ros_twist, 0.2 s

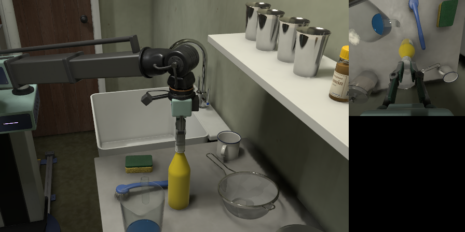R 647 663 241, 1 0 -100, -97 23 -1, 18. Base. Camera 1453 412 770, -84 24 -48, 27 96 2

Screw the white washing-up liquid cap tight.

twist: {linear: {x: -0.004, y: -0.005, z: 0.116}, angular: {x: 0.00, y: 0.00, z: 0.00}}
gripper: {position: 0.017}
cmd_vel: {linear: {x: 0.000, y: 0.000}, angular: {z: 0.00}}
